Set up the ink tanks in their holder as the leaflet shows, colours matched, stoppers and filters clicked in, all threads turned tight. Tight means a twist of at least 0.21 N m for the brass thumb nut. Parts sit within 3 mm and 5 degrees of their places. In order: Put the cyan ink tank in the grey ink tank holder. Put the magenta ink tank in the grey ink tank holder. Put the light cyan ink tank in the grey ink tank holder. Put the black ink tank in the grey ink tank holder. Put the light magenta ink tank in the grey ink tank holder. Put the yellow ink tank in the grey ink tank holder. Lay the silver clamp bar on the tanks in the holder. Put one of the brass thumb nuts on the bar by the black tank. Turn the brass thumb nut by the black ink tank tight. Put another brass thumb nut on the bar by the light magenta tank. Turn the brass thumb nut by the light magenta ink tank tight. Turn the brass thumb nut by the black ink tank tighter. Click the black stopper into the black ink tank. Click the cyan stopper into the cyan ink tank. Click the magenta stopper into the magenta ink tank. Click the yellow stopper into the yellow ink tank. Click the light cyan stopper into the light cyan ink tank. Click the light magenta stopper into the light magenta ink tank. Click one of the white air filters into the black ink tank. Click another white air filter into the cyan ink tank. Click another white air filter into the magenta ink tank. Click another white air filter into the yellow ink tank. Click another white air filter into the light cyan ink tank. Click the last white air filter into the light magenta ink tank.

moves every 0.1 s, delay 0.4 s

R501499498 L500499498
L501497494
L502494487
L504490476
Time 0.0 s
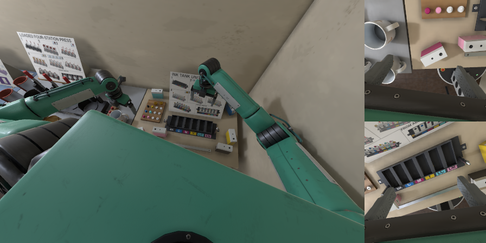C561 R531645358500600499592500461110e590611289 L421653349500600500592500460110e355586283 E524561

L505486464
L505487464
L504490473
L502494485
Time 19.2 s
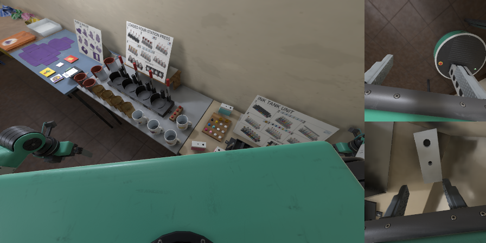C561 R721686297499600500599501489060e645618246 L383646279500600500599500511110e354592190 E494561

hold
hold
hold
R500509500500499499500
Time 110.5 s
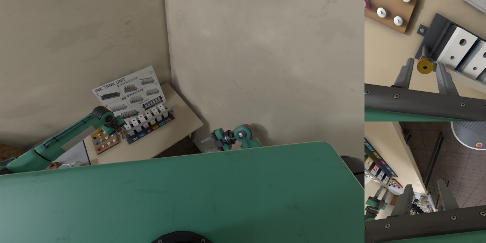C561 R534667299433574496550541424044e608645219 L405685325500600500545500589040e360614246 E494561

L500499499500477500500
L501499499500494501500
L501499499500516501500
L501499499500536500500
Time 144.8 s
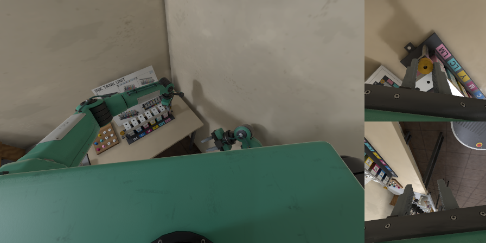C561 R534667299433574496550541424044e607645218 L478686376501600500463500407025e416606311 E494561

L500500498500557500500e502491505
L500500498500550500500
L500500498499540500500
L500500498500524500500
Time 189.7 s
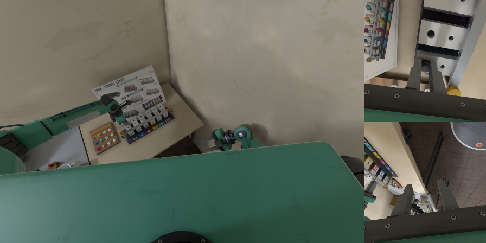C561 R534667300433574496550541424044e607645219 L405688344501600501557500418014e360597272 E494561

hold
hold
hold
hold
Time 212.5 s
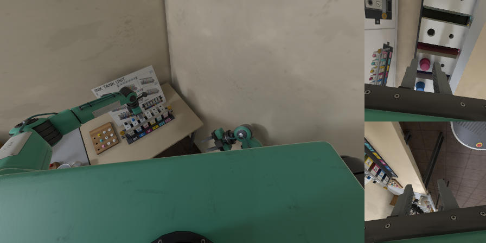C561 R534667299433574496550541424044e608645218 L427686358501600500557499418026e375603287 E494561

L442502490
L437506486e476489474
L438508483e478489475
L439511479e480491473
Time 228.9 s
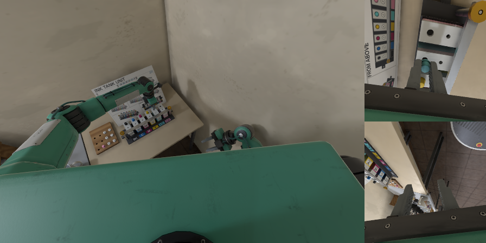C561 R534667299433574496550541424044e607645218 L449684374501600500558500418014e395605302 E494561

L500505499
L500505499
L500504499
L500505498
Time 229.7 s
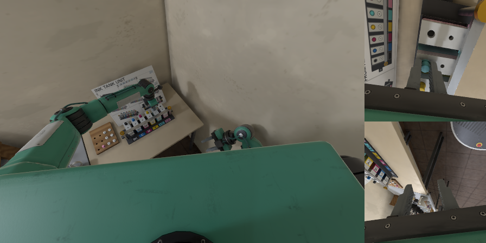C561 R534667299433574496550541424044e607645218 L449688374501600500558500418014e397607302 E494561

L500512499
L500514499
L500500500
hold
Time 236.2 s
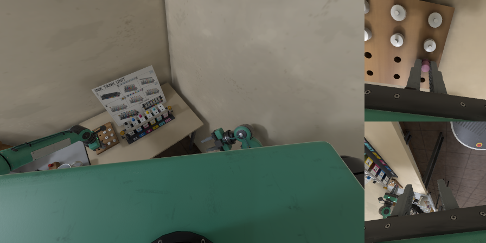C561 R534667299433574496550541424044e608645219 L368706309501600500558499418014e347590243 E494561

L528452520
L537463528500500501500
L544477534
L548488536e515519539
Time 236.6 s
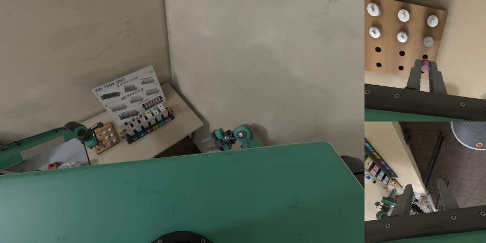C561 R534667299433574496550541424044e608645219 L370691311501600500558500418014e345583240 E494561

L550493538e519520544
L550495537
L550496536501500500500
L550496537
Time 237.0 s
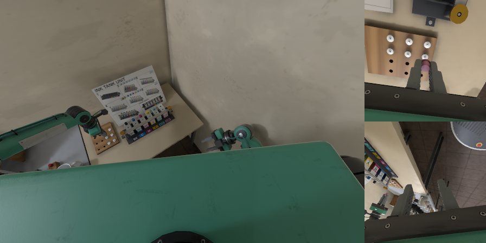C561 R534667300433574496550541424044e608645219 L387678324501600500558500418014e348588252 E494561

L550496537
L550496537
L550495537e539509544
L549495536
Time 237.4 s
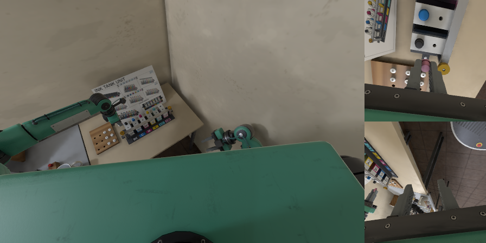C561 R534667299433574496550541424044e608645218 L408676341501600500558500418014e359596271 E494561

L549496536
L549496536
L549495537
L545501533
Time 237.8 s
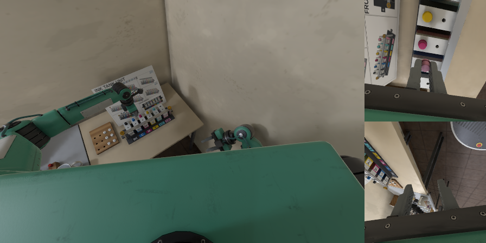C561 R534667299433574496550541424044e608645218 L427675356501600500558499418014e371601285 E494561

L537512527
L525519518
L512521508
L503516501
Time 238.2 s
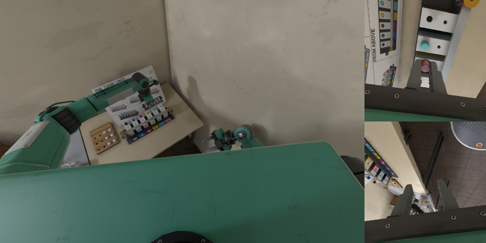C561 R534667299433574496550541424044e607645218 L451674375501600500558499418014e397604305 E494561

L499508499
hold
hold
hold
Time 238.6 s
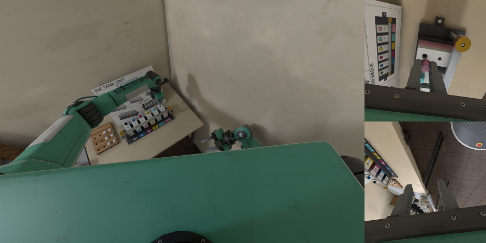C561 R533667299433574496550541424044e607645218 L460682382501600500558500418014e408607308 E494561

hold
hold
L498499499
hold
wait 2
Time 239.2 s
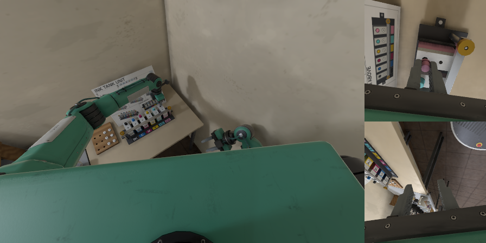C561 R534667299433574496550541424044e607645218 L460684382501600500558500418014e408607308 E494561

L500500498
L500503498
L499505498e503499503
L499504498
L499503499500500500500
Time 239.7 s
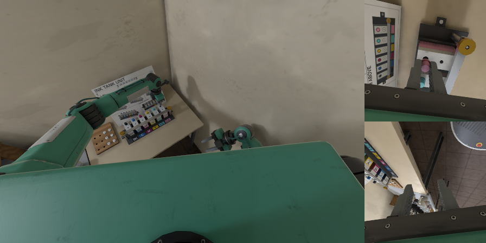C561 R534667299433574496550541424044e607645218 L460684382501600500558500418014e408607308 E494561

L500505498
L500505499
L500505499
L500504499
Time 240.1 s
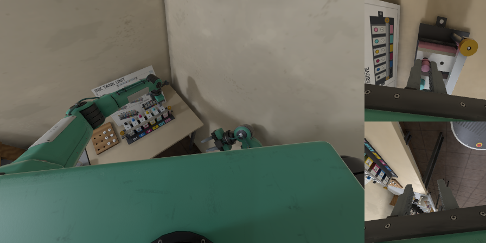C561 R534667299433574496550541424044e607645218 L460686382501600500558500418014e408607308 E494561

L499504499
L499505499
L499507499
L500510498
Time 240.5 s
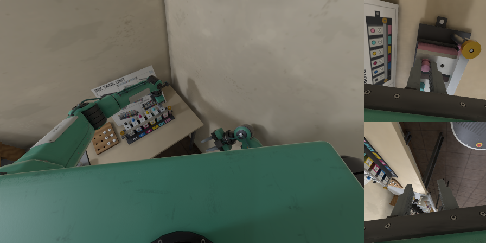C561 R534667299433574496550541424044e607645218 L460688382501600500558500418014e410608308 E494561

L500512498
L500514498
L500516498
L500500500
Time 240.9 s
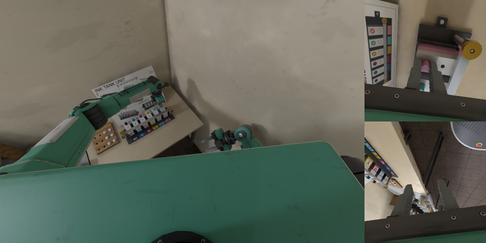C561 R534667300433574496550541424044e607645219 L459689383501600501558500418014e410608309 E494561

L499500499
L500500499
hold
hold
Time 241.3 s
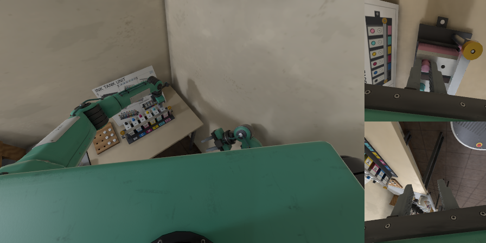C561 R533667300433574496550541424044e607646219 L459689383501600500558500418014e410608309 E494561

hold
L500499498
L500497498
hold
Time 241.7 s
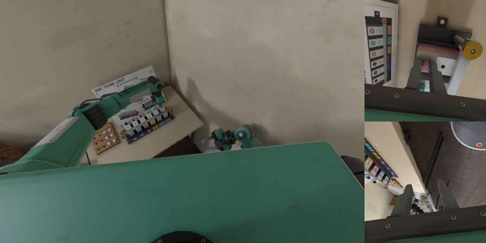C561 R534667299433574496550541424044e607645218 L460689382501600500558500418014e410608308 E494561

hold
hold
L500498498
hold
hold
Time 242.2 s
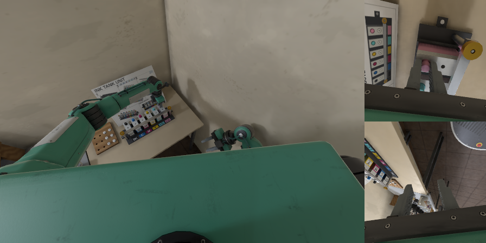C561 R534667299433574496550541424044e607645218 L460689381501600500558500418014e410608307 E494561

hold
L500498498500500500512
hold
L499498498
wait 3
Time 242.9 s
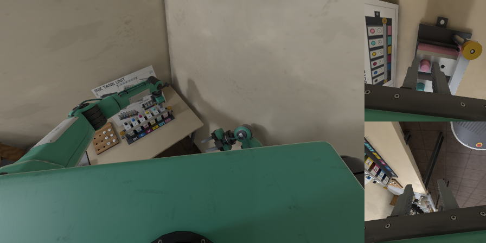C561 R534667299433574496550541424044e607645218 L460689382501600501558500418026e410608307 E494561

hold
hold
L499496499
L499487499
L495481496
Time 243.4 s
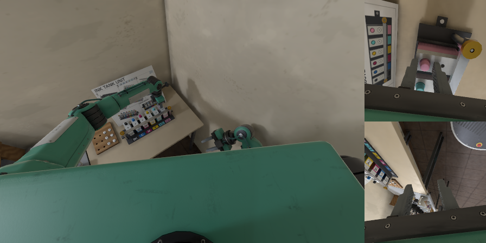C561 R534667299433574496550541424044e607645218 L460688382501600500558500418026e409608307 E494561

L485482488
L473488478
L460493468
L451495461
L448497458e447493465
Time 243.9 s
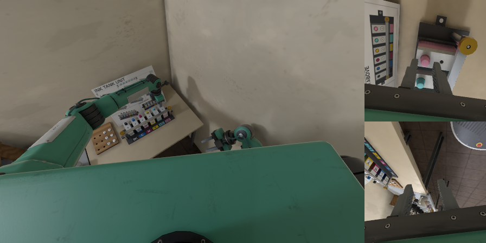C561 R533667299433574496550541424044e607645218 L458683380501600501558500418026e403606306 E494561

L449497459
L448497459
L449497459
L449497458
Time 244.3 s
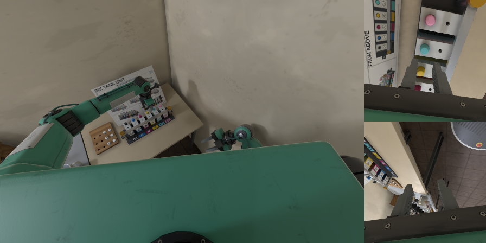C561 R534667299433574496550541424044e608645218 L440680366501600501558501418026e381605293 E494561

L449496458
L449496459
L450500459e471475457
L451509460499500500500
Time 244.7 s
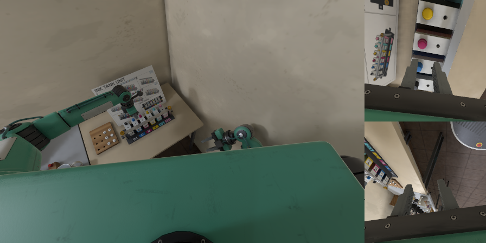C561 R534667299433574496550541424044e608645218 L418678348500600501558501418026e362599273 E494561

L456521464
L468538472
L480545482
L491536492500500500500
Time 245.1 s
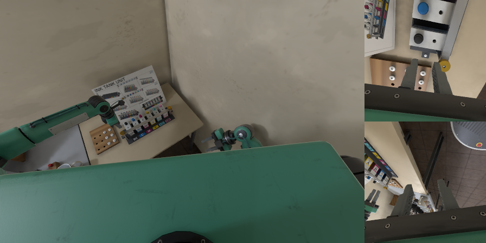C561 R534667299433574496550541424044e608645218 L396678330500600501558501418026e350590254 E494561

L498522497
L501510498
hold
hold
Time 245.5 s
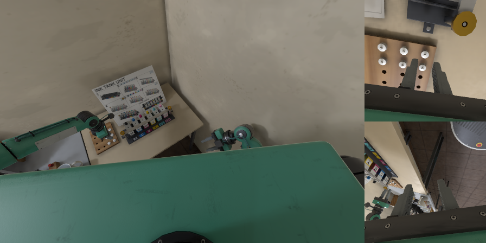C561 R534667300433574496550541424044e608645219 L383694320501600500558500418026e350592249 E494561

hold
hold
hold
L502498500
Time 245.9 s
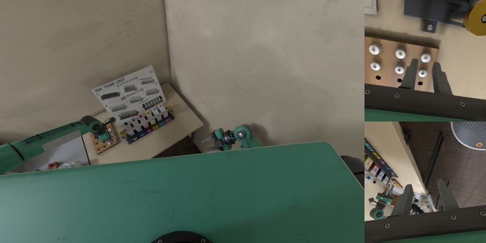C561 R534667299433574496550541424044e608645219 L383699320501600500558500418026e350594249 E494561

hold
L502499500
L501499500
hold
hold
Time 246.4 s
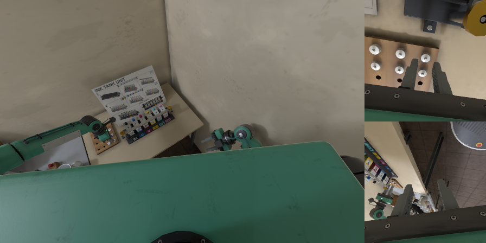C561 R534667299433574496550541424044e608645219 L383698320501600500558500418026e350594249 E494561

L501504499
L501510499
L501512499
L501512499
L501511499
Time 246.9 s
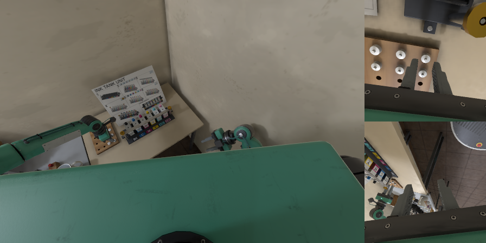C561 R534667299433574496550541424044e608645219 L383698320501600500558500418026e350594249 E494561

L501509499
L501505499
hold
hold
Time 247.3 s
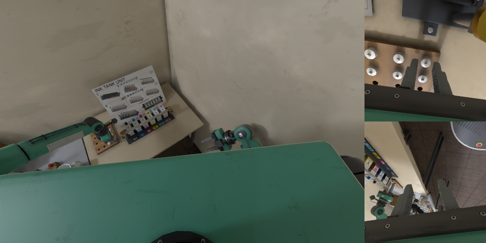C561 R534667299433574496550541424044e608645219 L383704320501600500558500418026e352597251 E494561

L501499499500500500474
hold
hold
hold
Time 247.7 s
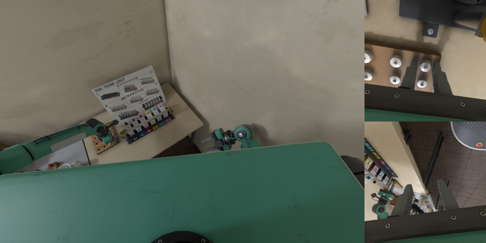C561 R534667299433574496550541424044e608645219 L383707320501600500558500418026e352598251 E494561

L500498499
L500492499
L501482500
L503467501500497500500
L505453502500492500500
